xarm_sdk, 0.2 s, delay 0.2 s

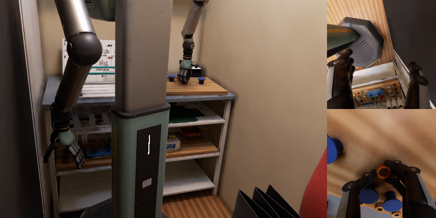R 334 -673 848, 0 0 -100, -18 98 0, 28, tips 0 -19 143, 23 15 144, 0 28 147, -23 15 144. L 75 250 670, 0 2 -100, 66 75 2, 126, tips 0 76 145, 23 -74 147, 0 -74 147, -23 -74 147. Base. Camera -929 575 1301, 71 -61 -35, -63 -78 6
right.set_servo_cartesian([334.3, -672.7, 847.7, 180.0, -0.2, -169.9])
right.set_gripper_position(192)
right.move_thumb(0.0, -18.5, 143.1)
right.move_index(23.0, 15.0, 144.1)
right.move_middle(0.0, 27.7, 147.5)
right.move_ring(-23.0, 14.5, 144.2)
left.set_servo_cartesian([75.0, 250.5, 670.2, 179.1, -1.0, 138.4])
left.set_gripper_position(850)
left.move_thumb(0.0, 75.7, 144.9)
left.move_index(23.0, -74.1, 146.5)
left.move_middle(0.0, -74.1, 146.5)
left.move_ring(-23.0, -74.1, 146.5)
base.move(0.0, 0.0, 0.0)

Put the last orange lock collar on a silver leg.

right.set_servo_cartesian([333.7, -673.2, 869.4, 180.0, -0.2, -169.9])
right.set_gripper_position(91)
right.move_thumb(0.0, -2.8, 137.9)
right.move_index(23.0, 9.0, 143.2)
right.move_middle(0.0, 3.0, 140.5)
right.move_ring(-23.0, 9.7, 143.0)
left.set_servo_cartesian([74.8, 250.6, 670.4, 179.2, -1.0, 138.4])
